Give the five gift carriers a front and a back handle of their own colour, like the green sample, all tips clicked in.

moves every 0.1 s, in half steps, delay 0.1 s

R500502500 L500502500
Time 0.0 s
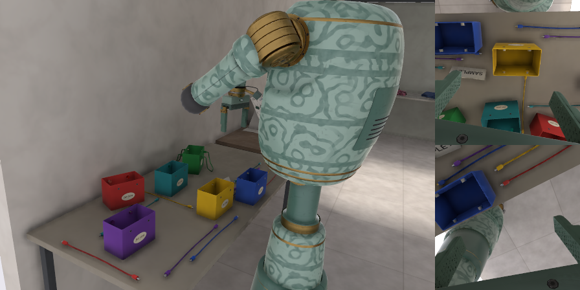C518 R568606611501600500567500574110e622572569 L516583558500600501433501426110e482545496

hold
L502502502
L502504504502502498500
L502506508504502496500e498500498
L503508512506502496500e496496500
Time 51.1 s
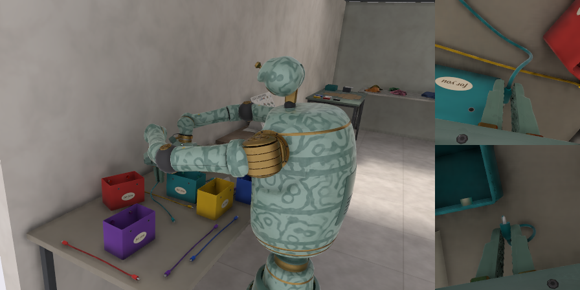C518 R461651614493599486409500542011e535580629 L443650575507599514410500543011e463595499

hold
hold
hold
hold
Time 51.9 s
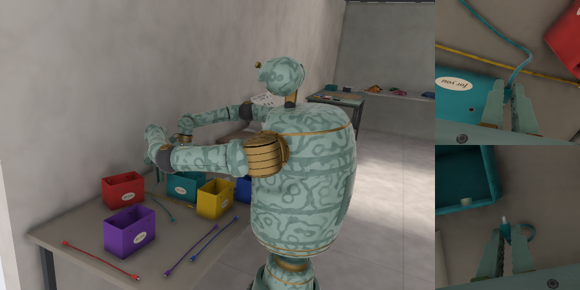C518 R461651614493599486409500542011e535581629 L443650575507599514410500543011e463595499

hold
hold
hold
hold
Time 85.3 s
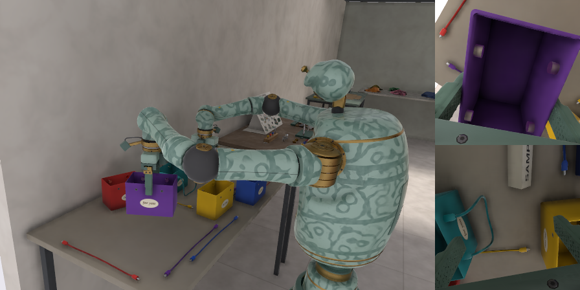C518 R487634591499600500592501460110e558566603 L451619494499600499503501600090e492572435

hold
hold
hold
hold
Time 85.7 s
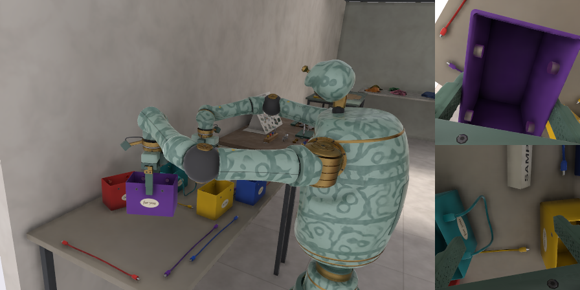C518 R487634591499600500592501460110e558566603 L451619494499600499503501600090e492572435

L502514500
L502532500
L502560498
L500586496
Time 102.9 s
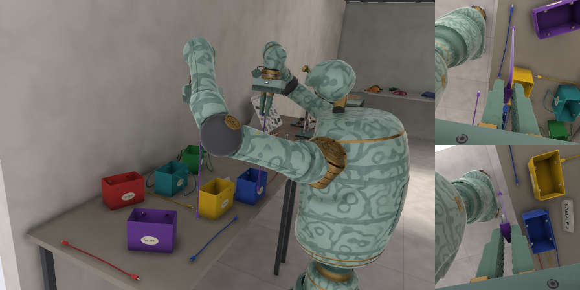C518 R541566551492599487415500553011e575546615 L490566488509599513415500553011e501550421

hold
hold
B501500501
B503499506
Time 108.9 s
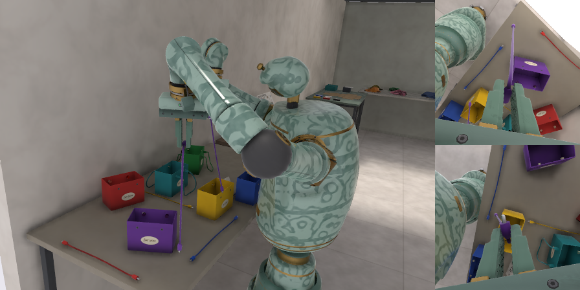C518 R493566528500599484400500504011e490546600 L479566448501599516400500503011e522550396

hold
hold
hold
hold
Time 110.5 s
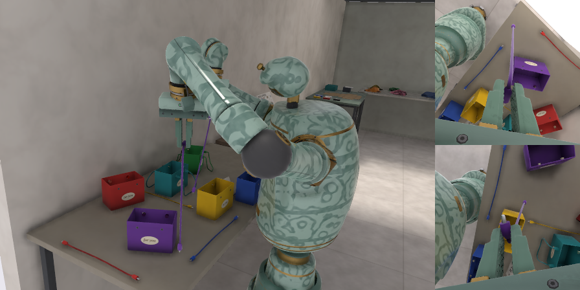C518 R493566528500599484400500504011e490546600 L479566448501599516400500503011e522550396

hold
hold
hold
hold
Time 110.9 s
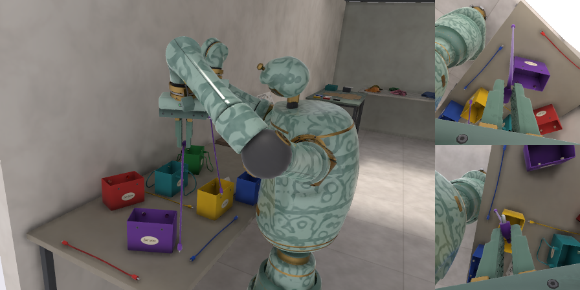C518 R493566528500599484400500504011e490546600 L479566448501599516400500503011e522550396

hold
hold
hold
hold
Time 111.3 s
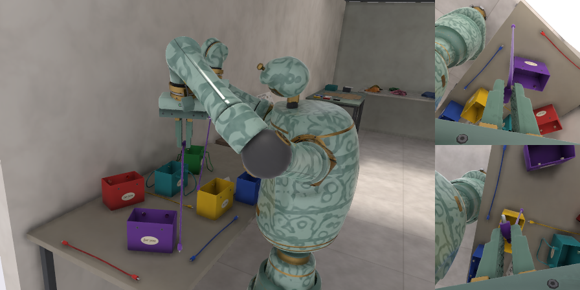C518 R493566528500599484400500504011e490546600 L479566448501599516400500503011e522550396

hold
hold
hold
hold
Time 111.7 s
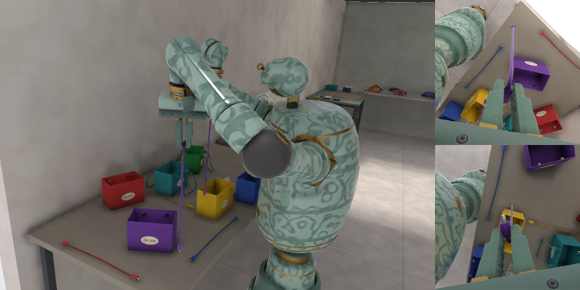C518 R493566528500599484400500504011e490546600 L479566448501599516400500503011e522550396

hold
hold
hold
hold
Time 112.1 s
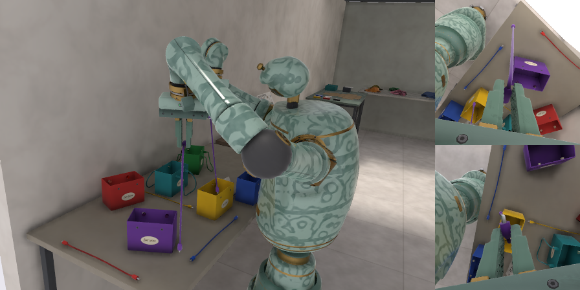C518 R493566528500599484400500504011e490546600 L479566448501599516400500503011e522550396

hold
hold
hold
hold
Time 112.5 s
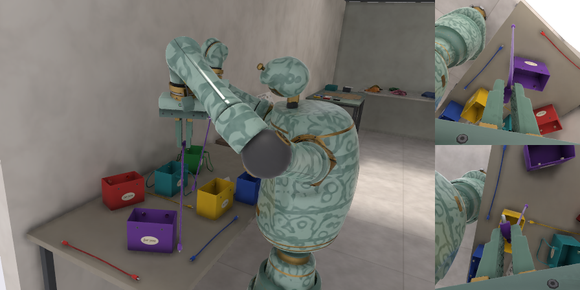C518 R493566528500599484400500504011e490546600 L479566448501599516400500503011e522550396

hold
hold
hold
hold
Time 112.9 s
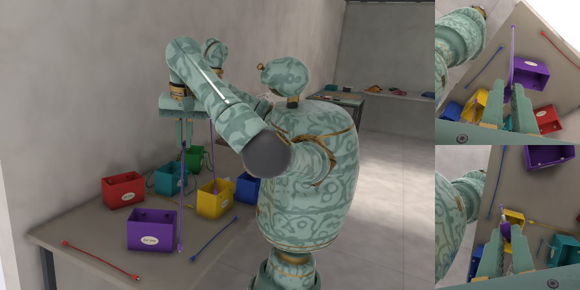C518 R493566528500599484400500504011e490546600 L479566448501599516400500503011e522550396

hold
hold
hold
hold
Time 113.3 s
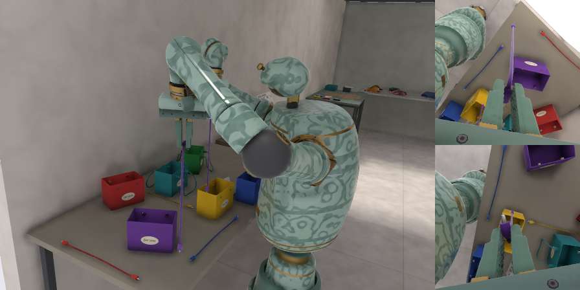C518 R493566528500599484400500504011e490546600 L479566448501599516400500503011e522550396

hold
hold
hold
hold
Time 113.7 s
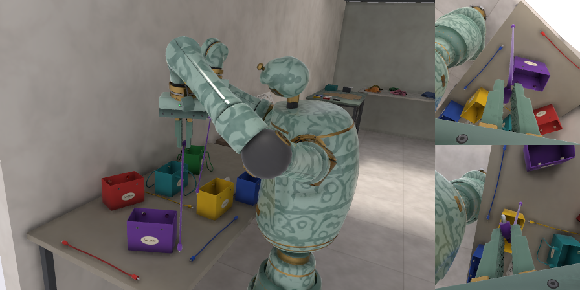C518 R493566528500599484400500504011e490546600 L479566448501599516400500503011e522550396

hold
hold
hold
hold
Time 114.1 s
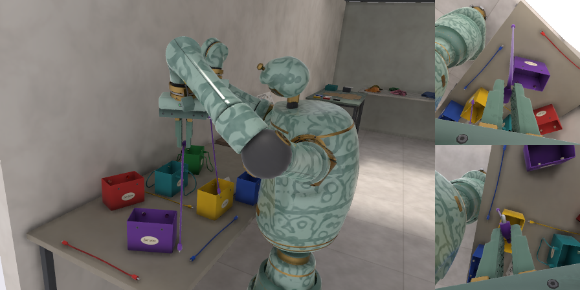C518 R493566528500599484400500504011e490546600 L479566448501599516400500503011e522550396

hold
hold
hold
hold
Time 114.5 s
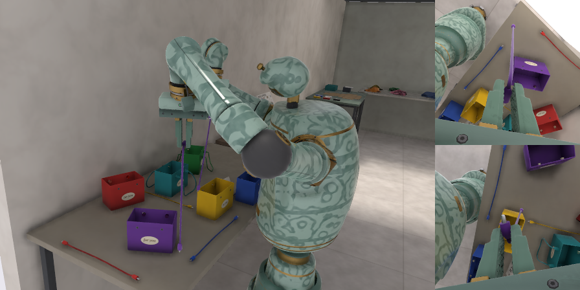C518 R493566528500599484400500504011e490546600 L479566448501599516400500503011e522550396

hold
hold
hold
hold
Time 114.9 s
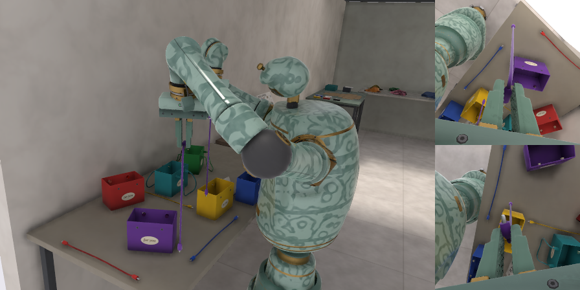C518 R493566528500599484400500504011e490546600 L479566448501599516400500503011e522550396

hold
hold
hold
hold
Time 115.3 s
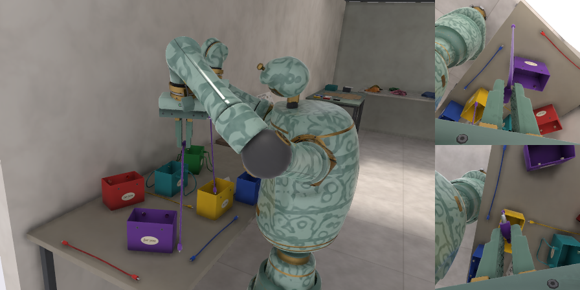C518 R493566528500599484400500504011e490546600 L479566448501599516400500503011e522550396

hold
hold
hold
hold
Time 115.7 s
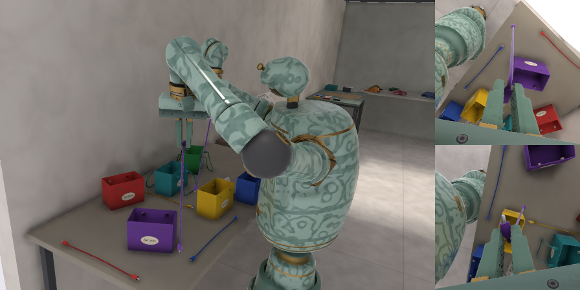C518 R493566528500599484400500504011e490546600 L479566448501599516400500503011e522550396

hold
hold
hold
hold
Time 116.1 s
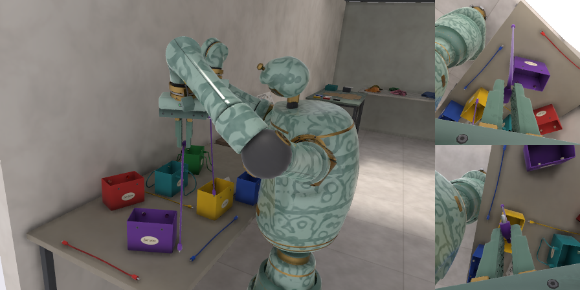C518 R493566528500599484400500504011e490546600 L479566448501599516400500503011e522550396

hold
hold
hold
hold
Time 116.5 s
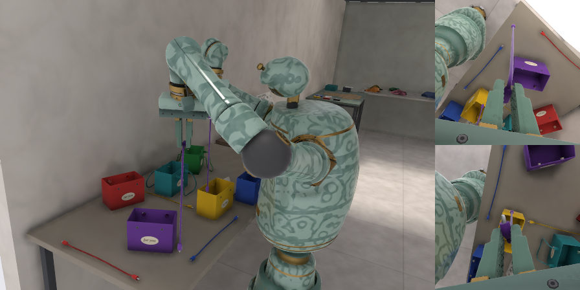C518 R493566528500599484400500504011e490546600 L479566448501599516400500503011e522550396

hold
hold
hold
hold
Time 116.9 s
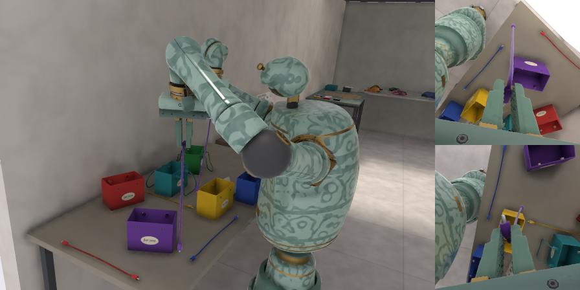C518 R493566528500599484400500504011e490546600 L479566448501599516400500503011e522550396

hold
hold
hold
hold
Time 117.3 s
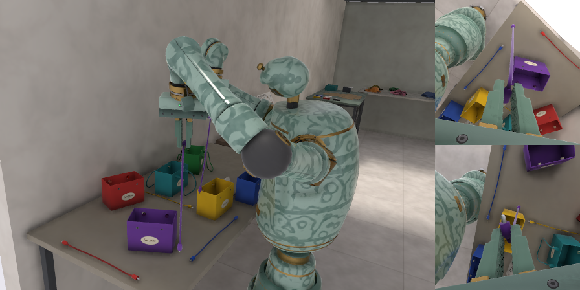C518 R493566528500599484400500504011e490546600 L479566448501599516400500503011e522550396

hold
hold
hold
hold
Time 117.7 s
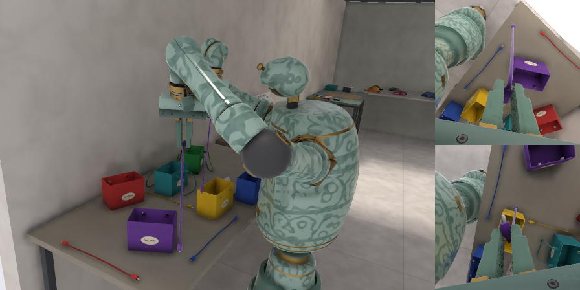C518 R493566528500599484400500504011e490546600 L479566448501599516400500503011e522550396

hold
hold
hold
hold
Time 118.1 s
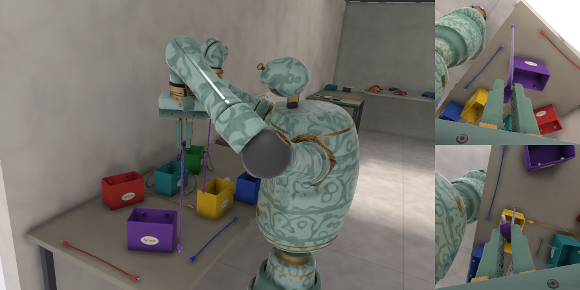C518 R493566528500599484400500504011e490546600 L479566448501599516400500503011e522550396

hold
hold
hold
hold
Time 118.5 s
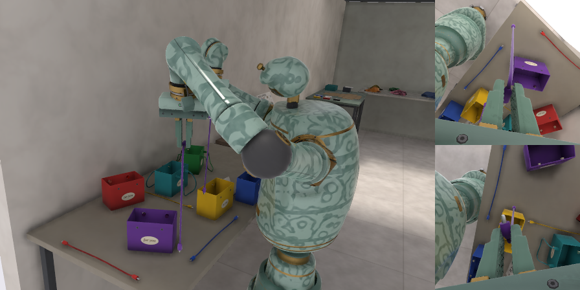C518 R493566528500599484400500504011e490546600 L479566448501599516400500503011e522550396

hold
hold
hold
hold
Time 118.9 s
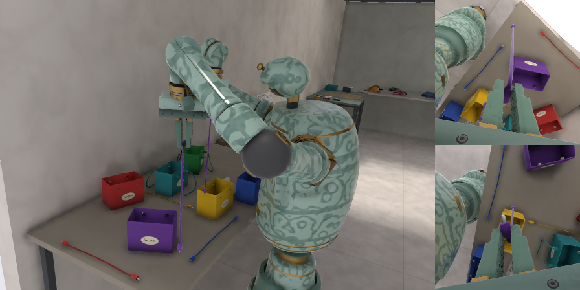C518 R493566528500599484400500504011e490546600 L479566448501599516400500503011e522550396

hold
hold
R502514498 L504514500
R502532496 L504530498
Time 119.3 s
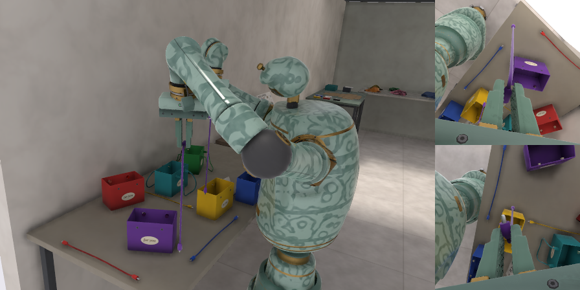C518 R493566528500599484400500504011e490546600 L479566448501599516400500503011e522550396

R500558494500498500500 L504554498500498500500
R492578490500496500500 L500576500
R471588485 L484584509
R449590482 L465584522
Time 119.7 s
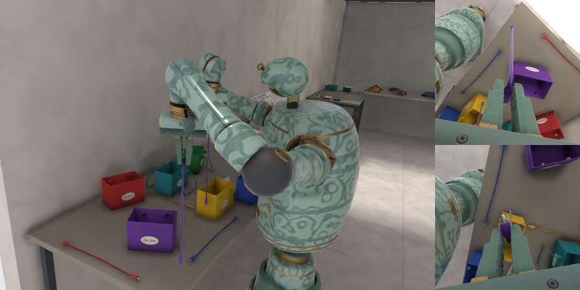C518 R492578526500599484400500502011e487554600 L480577448501599516400500502011e523558393

R431586481 L446584533
R417584478498500502500 L432584541
R411582478 L426582544
R411584480 L424584542
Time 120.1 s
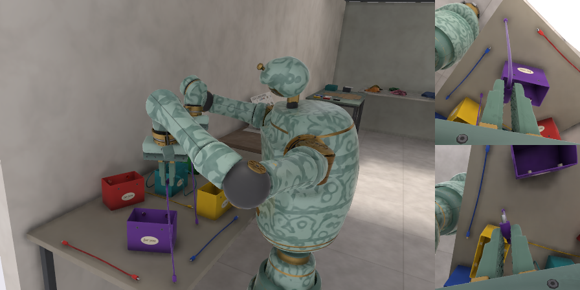C518 R475599521500599484400501502011e484566599 L466598456501599516400501502011e515567397

R413588482 L426588536
R415588484 L429592529
R415590484 L431596527
R417590486 L433596525
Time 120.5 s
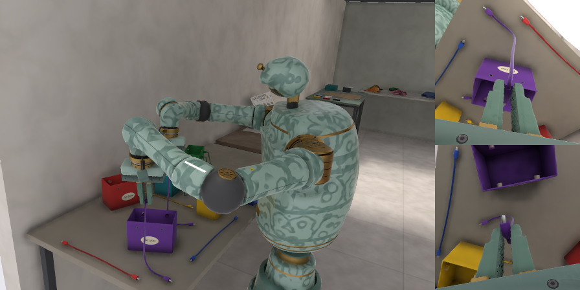C518 R456619518500599485400501502011e482576593 L450618464502599516400501502011e504576406

R417592486498500502500 L433598523
R419590488 L435596521
R431584489 L447590517
R447576491 L461578512
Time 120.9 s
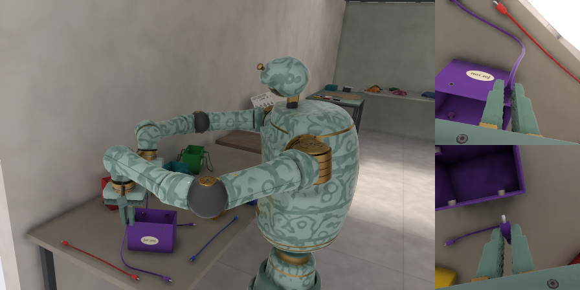C518 R438639515501599484400501501011e481585583 L436639469502599517400502502011e496586418

R470556495 L478554507
R488534499 L492534502
R496516500 L498516500
hold
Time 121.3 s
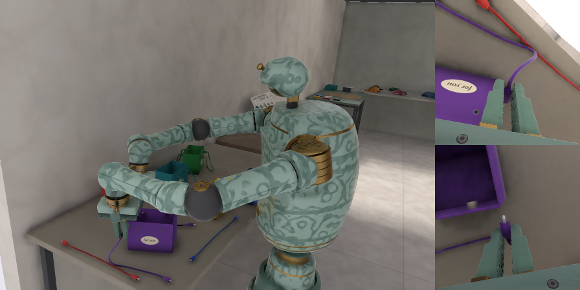C518 R432650514500599484400500502011e482591576 L432649471501599517400501502011e494592425

hold
hold
hold
hold
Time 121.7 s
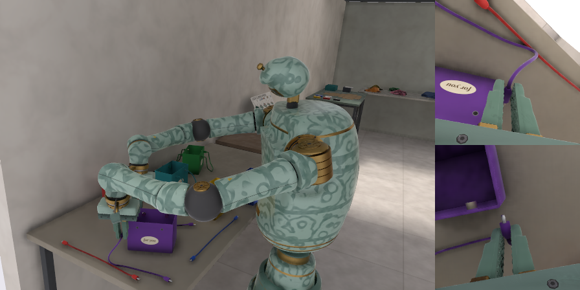C518 R432650514499599484400500502011e482592575 L432650471501599517400500502011e494592425

L502500502
R502500500
hold
R500500500
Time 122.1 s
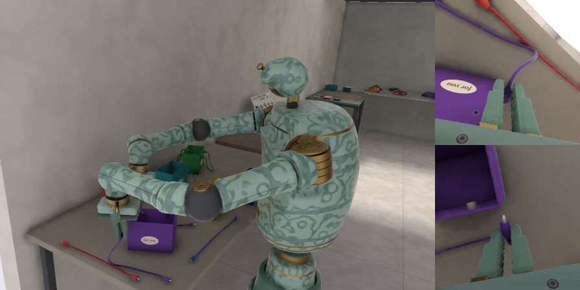C518 R432650514499599484400500502011e482591575 L432650471501599517400500502011e494592425

hold
R504502500 L504500500
R518502499 L518500507
R530502499500502500500 L535502512
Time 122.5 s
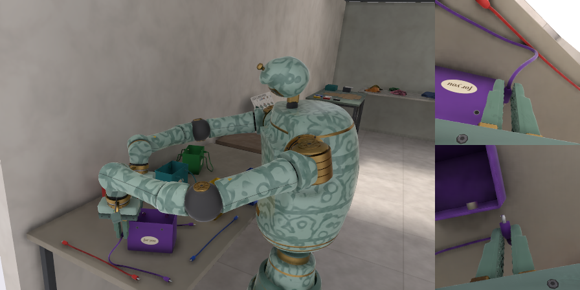C518 R433650514499599484400500502011e482591576 L432650471501599517400500502011e494592425

R536502498500504500500 L539502518498502500500
R536502498 L535500520
R520502497 L521502517500502500500
R506502492 L507502512
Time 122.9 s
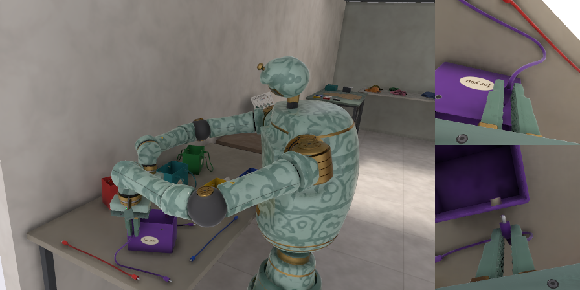C518 R440650513499599484400499503011e482593581 L440650475500599516400500503011e496593421

L500502506
hold
R502500500
hold
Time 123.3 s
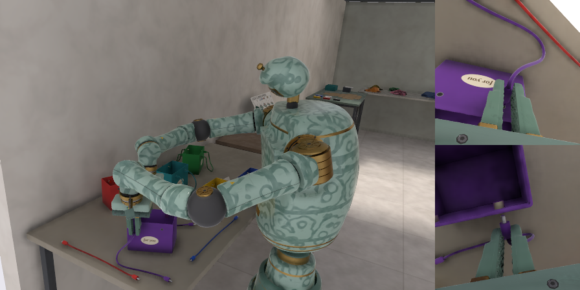C518 R440650512499599484400500503011e482593580 L440650476500599516400500504011e496594421

hold
hold
hold
R502502498 L502502502
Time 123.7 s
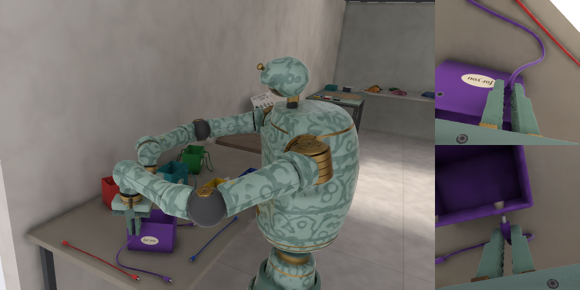C518 R440650512499599484400500503011e482593580 L440650476500599516400500504011e496594421

R504502496500502500500 L502502504
R504502494 L502502506
R502502492 L502500508
R499500488498500500500 L501500512502500500500
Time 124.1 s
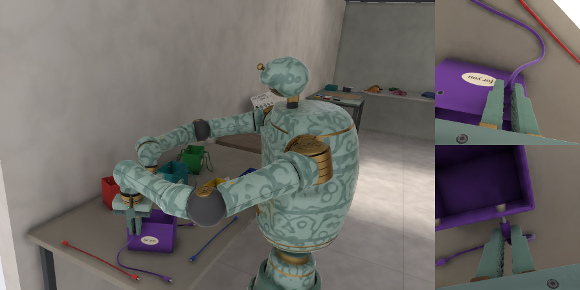C518 R440650511499599484400500504011e482593579 L440650477500599516400500504011e496594422

R499498486 L501498514504500500500
R501498480494500500500 L503498520506500500500
R503498476492498500500 L503498526508500500500
R503500480 L503500522
